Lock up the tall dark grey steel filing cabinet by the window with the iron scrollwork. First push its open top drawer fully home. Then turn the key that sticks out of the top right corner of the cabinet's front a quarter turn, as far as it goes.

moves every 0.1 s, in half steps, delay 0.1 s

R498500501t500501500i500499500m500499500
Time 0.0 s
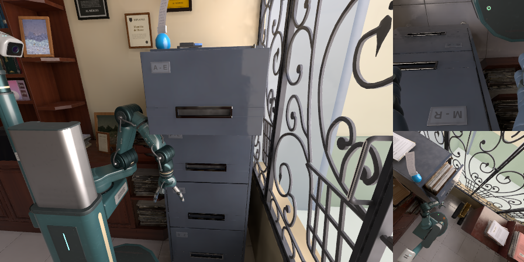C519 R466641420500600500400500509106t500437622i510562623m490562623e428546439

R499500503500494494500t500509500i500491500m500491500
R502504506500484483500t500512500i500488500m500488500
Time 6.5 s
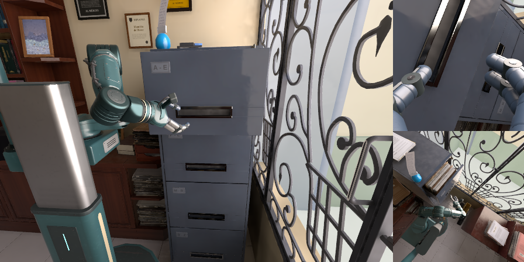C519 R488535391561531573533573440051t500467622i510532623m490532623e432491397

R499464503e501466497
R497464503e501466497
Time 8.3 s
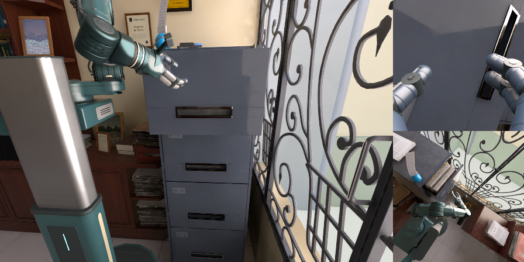C519 R487503390561531572533573440051t500467622i510532623m490532623e432458397

R516496537t500510500i500495500m500495500
R526496546499498498500
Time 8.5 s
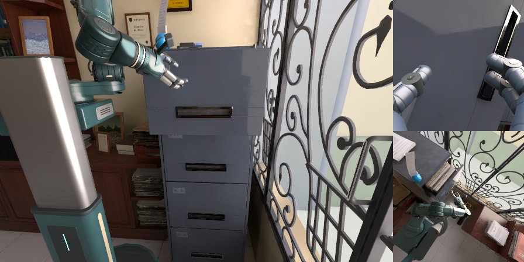C519 R488503392561531573533573440051t500467622i510532623m490532623e433458398

R531498550t500505500i500495500m500495500
R528498552t500504500i500495500m500495500
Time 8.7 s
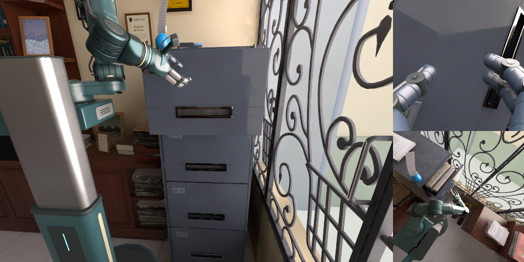C519 R491503397561531573534573440042t500473622i510529623m490529623e434457401

R518498549i500495500m500495500
R510498550t500499500i500499500m500499500
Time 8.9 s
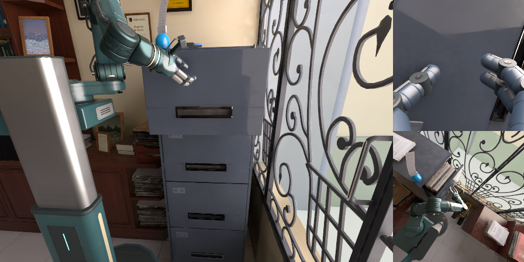C519 R495503402561531573534573441036t500476622i510527623m490527623e435457404

R510500562500500500500t500501500i500495499m500495499
R511502575t500494503i500498500m500498500
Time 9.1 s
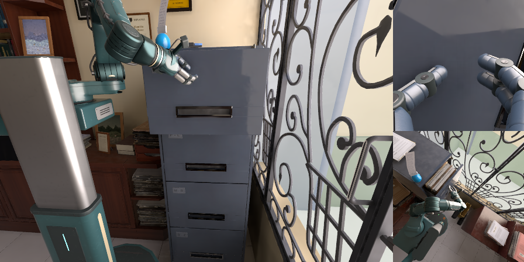C519 R496502405561530573534573441027t500483620i510524623m490524623e435456407

R510502579t500491504
R510502579t500487505
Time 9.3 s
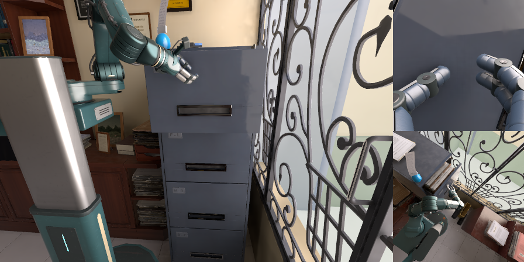C519 R496502412562530573534573441022t500486618i510523623m490523623e434454412

R509500576t500485505
R507498570t500485504
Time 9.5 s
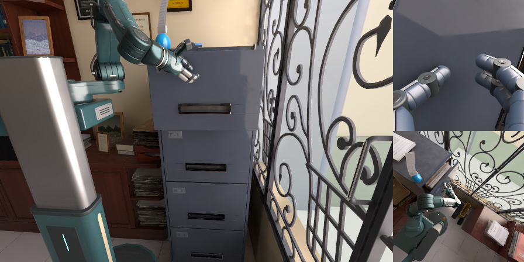C519 R497503420561530573534573441024t500484620i510523623m490523623e434453417

R503498565t500486503
R501498555
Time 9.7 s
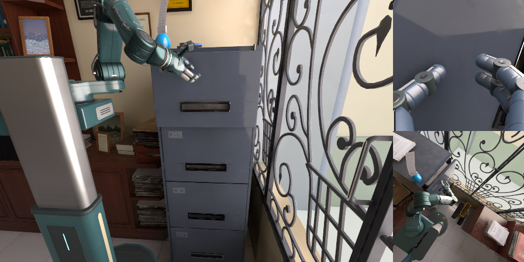C519 R498503427561531573534573441029t500479622i510523623m490523623e433452422

R500498545t500491501
R501498536
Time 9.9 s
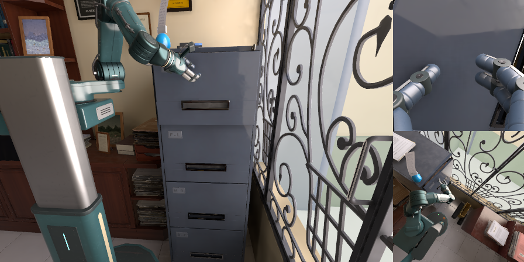C519 R499503433561531573534573441035t500473623i510523623m490523623e432451426

R500498528t500497500
R499498522t500499500
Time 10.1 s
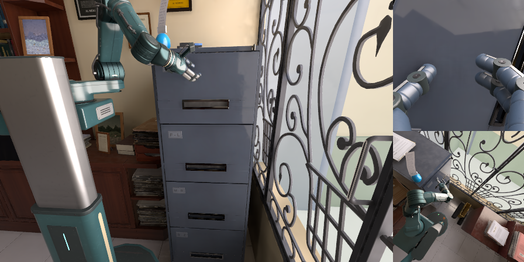C519 R499503437561531573534573441037t500471624i510523623m490523623e431450428

R499500520t500501500
R500500523
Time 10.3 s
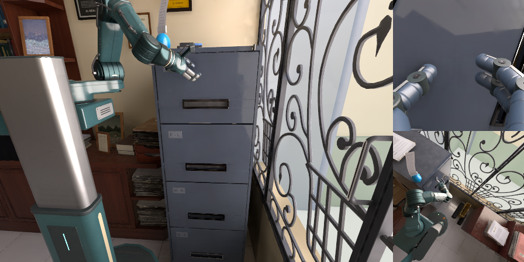C519 R499502438561530573534573441036t500472623i510523623m490523623e431450429

R501502525t500499500
R502504527t500498500
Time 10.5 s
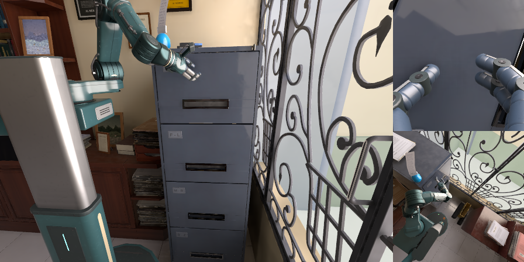C519 R499502439562530573534573441033t500475622i510523623m490523623e431450430

R503504526t500496501
R503504525
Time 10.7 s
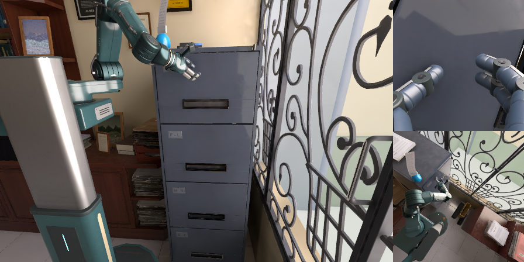C519 R499502440562530573534573441029t500479621i510523623m490523623e430450430

Rt500492503
Rt500489504
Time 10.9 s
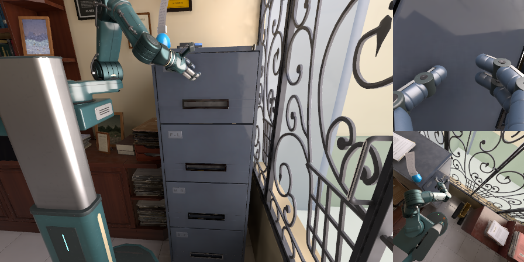C519 R499502441562530573534573441026t500482620i510523623m490523623e430450431

Rt500488504
R504504516t500492503
R507504506499498492500t500498502i500497500m500497500
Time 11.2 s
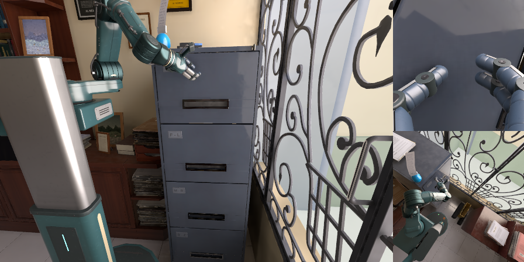C519 R499502441562530573534573441026t500482620i510523623m490523623e430450431

R514502491503498480500t500503500i500494499m500494499
R534492470507500467500t500506499i500493498m500493498
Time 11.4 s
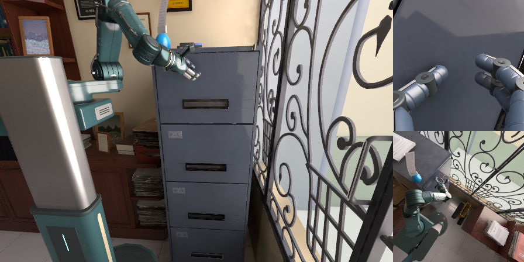C519 R499502441562526574538572442024t500483620i510522623m490522623e431450430

R555482452510500458500t500495501i500500501m500500501
R573474449510498453500t500494502i500502501m500502501
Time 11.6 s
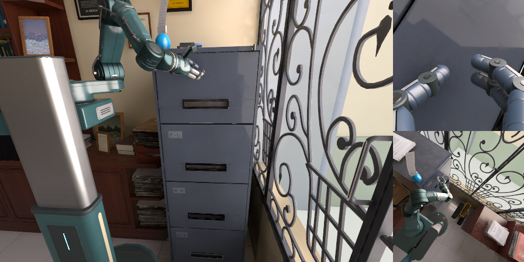C519 R505501438565515575548568444017t500485620i510517622m490517622e434453426

R587468457510498453500
R595466469511500455500i500502500m500502500
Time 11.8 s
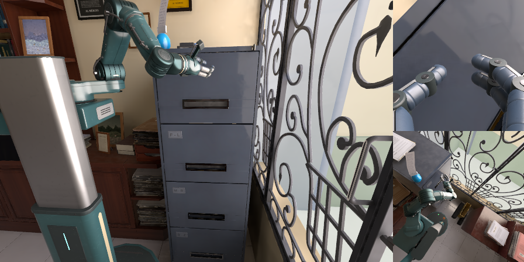C519 R514497432565501576560560448025t500480622i510519623m490519623e441458420

R599464480510500458500
R600464488510500458500
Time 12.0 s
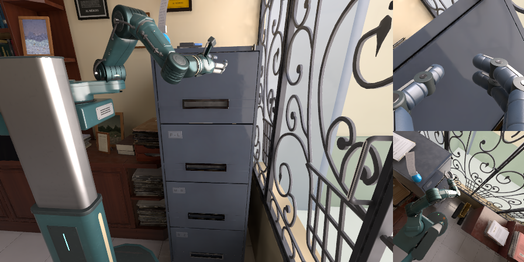C519 R525493428564487576570552451027t500479622i510520623m490520623e449465415

R600464493510500458500
R592466496511500460500
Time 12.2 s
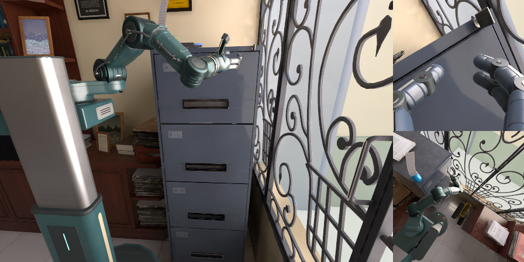C519 R536489427560475576578542453028t500478622i510521623m490521623e458473412

R578472499511500462500
R556478501510502469500
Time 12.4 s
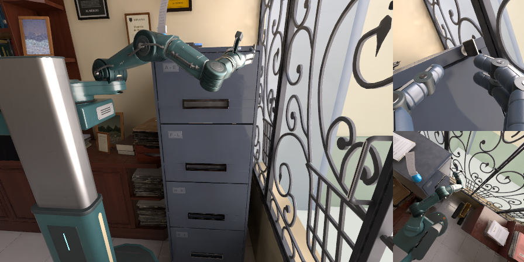C519 R546486427554463576584531455028t500478622i510521623m490521623e465483409

R533484503507502478500
R515490505
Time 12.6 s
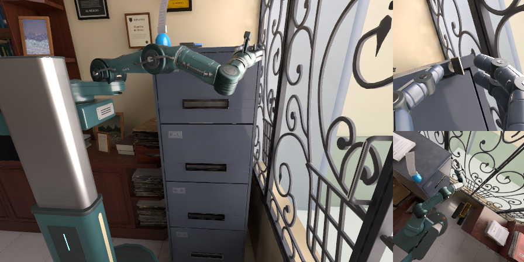C519 R552484426550456574587524456028t500478622i510521623m490521623e471492407

R502496506501502497500
hold
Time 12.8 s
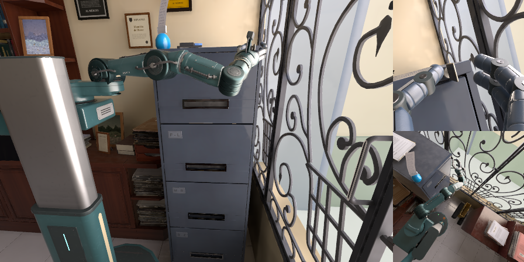C519 R553483427549454574587522456028t500478622i510521623m490521623e472497406

hold
hold
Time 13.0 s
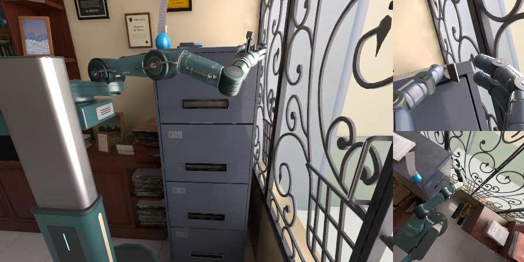C519 R553483427549454574587522456028t500478622i510521623m490521623e473497406

hold
R494498502
hold
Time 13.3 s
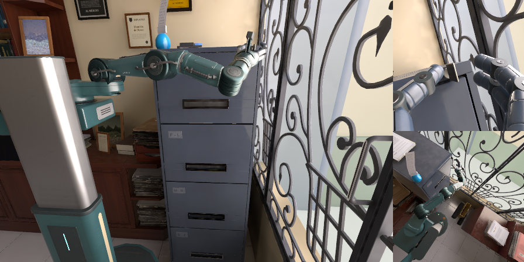C519 R553483427549454574587522456028t500478622i510521623m490521623e473497406

hold
hold
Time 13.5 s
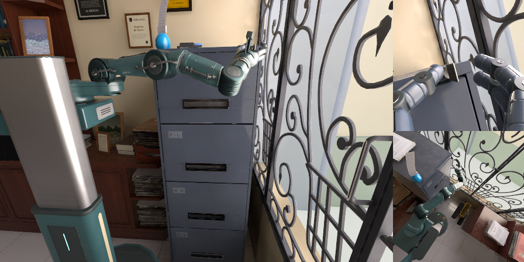C519 R553483427549454574587522456028t500478622i510521623m490521623e472497406

hold
hold
R497500516t500505500i500495500m500495500
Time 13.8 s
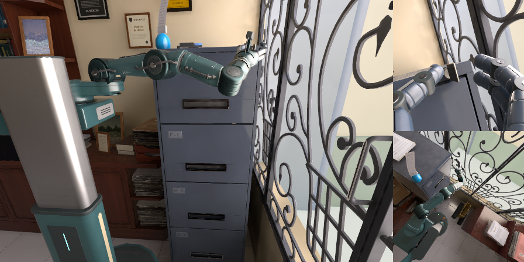C519 R553483427549454574587522456028t500478622i510521623m490521623e472497406

R500502530
R502502535t500505500
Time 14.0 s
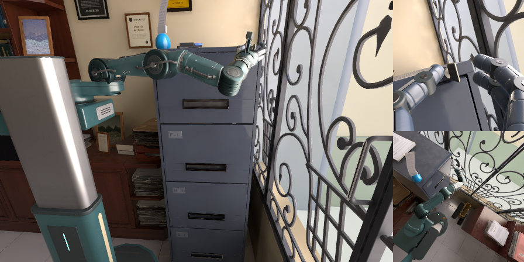C519 R553483429549454574587522456024t500480622i510519623m490519623e472496407

R502500533t500505500i500495500m500495500
R500498528502500499500t500505500i500495500m500495500
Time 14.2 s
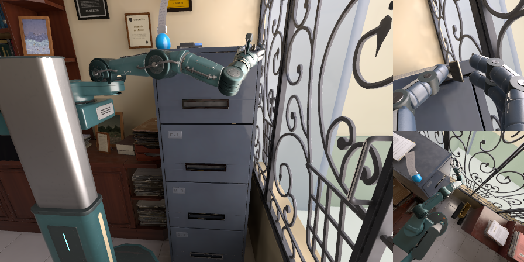C519 R554483432549454574587522456019t500483622i510516623m490516623e473496409

R498498518t500505500
R497500510t500505500i500495500m500495500
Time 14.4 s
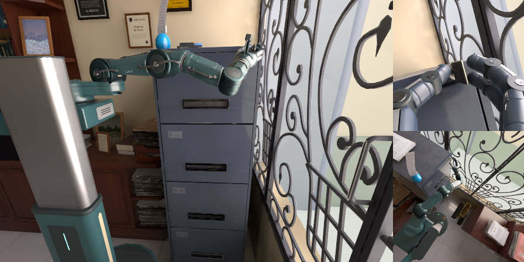C519 R554483435549453573587522456013t500486622i510514623m490514623e473496411

Rt500505500i500495500m500495500
R495498504t500505500i500495500m500495500
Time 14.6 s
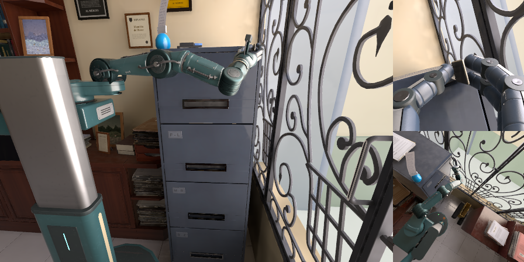C519 R555483435549453573587522456008t500489622i510511623m490511623e473496412

Rt500505500i500495500m500495500
Rt500505500i500499500m500499500
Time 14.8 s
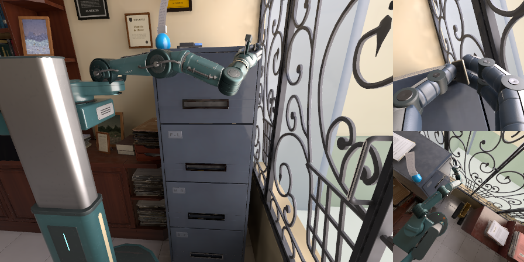C519 R554483435549453573587522456003t500492622i510509623m490509623e473496412

Rt500508496i500493497m500493497
Rt500519487i500484491m500484491
